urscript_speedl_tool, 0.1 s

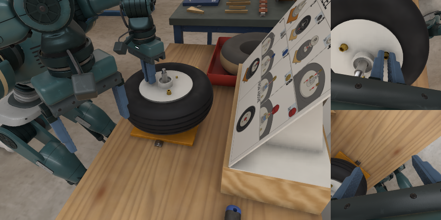R -145 273 287, 1 100 0, -74 1 -68, 97. L -82 370 580, 0 100 -1, -65 0 76, 9. Base. Camera 529, -7 65 76, 100 10 0

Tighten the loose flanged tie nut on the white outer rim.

speedl(in_tool([0.000, 0.000, 0.000, 0.00, 0.00, 0.00]), a=5) # right
rq_move(30) # right
speedl(in_tool([-0.009, 0.002, 0.001, -0.01, 0.00, 2.07]), a=5) # left
rq_move(255) # left
set_base([0.000, 0.000, 0.00])
